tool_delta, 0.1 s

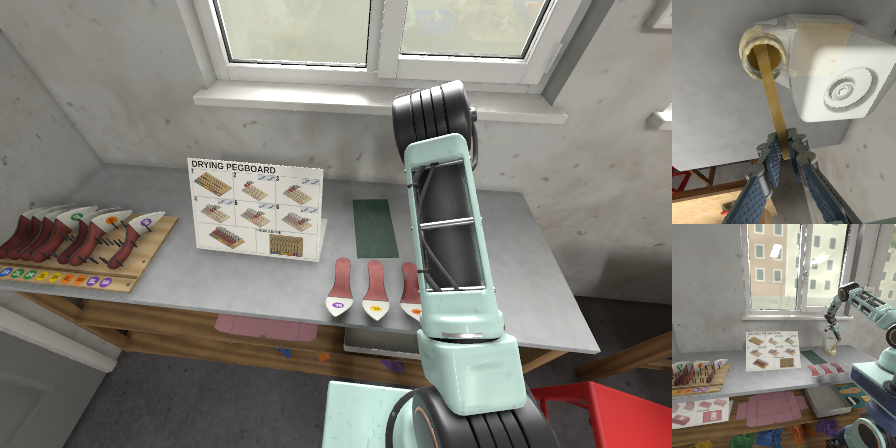R 396 594 633, 56 83 5, -7 -1 100, 13. Base. Head 6 49. Camera 762, 0 75 66, 100 0 0

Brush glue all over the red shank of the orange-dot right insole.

R500500501500501500511 B500500500 E499500
